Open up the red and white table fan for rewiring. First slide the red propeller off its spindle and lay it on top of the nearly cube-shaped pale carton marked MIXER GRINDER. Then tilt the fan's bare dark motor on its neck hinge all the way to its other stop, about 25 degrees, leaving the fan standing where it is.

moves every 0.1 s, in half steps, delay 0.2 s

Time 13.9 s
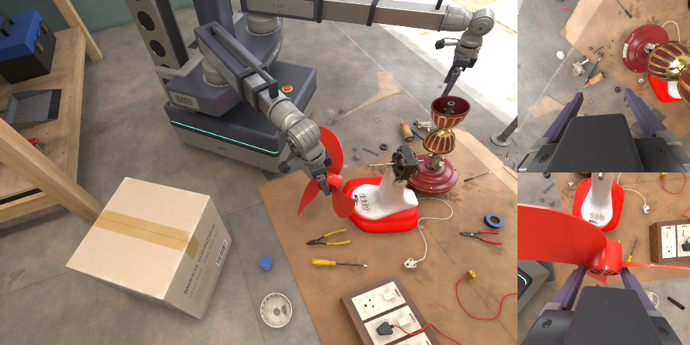C555 R529685363518598503517500401062e505624382 L657686464500600500456500410080e634624475

R453500465492492539500
R451494464492492539500
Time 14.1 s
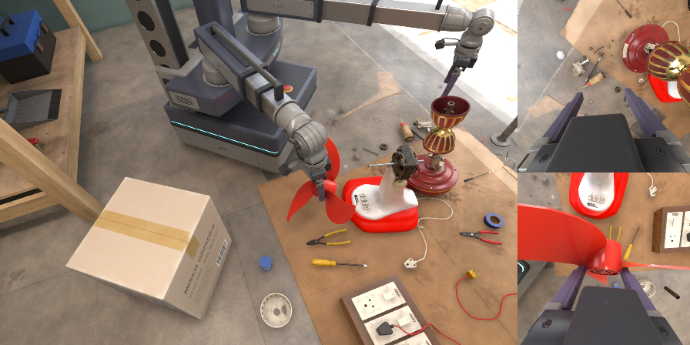C555 R525686361507600501519500402062e508624380 L657686464500600500456500410080e634624475

R448488462492492539500
R448482462490492538500
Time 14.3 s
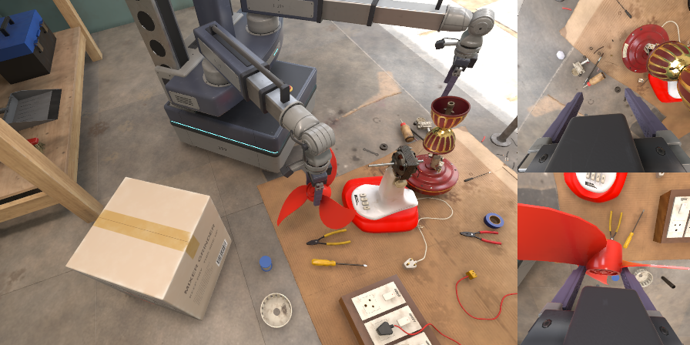C555 R520686357494600498522500402062e512624378 L657686464500600500456500410080e634624475

R446476461490492538500
R443470459490492538500
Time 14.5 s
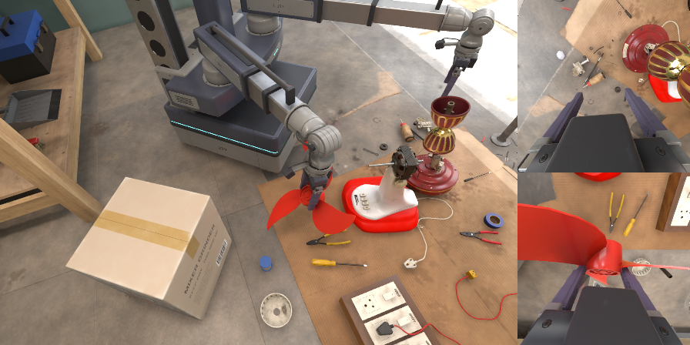C555 R514685352477597494526500403062e514624376 L657686464500600500456500410080e634624475

R439464459488494539500
R433458458488494539500
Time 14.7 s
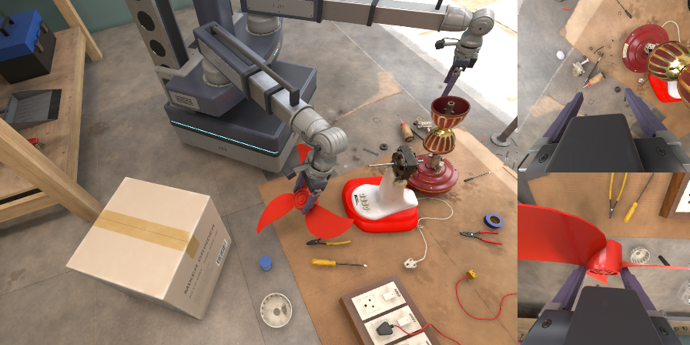C555 R510683349468594491528500404062e516624374 L657686464500600500456500410080e634624475

R426452458488494539500
R422446457488494539500
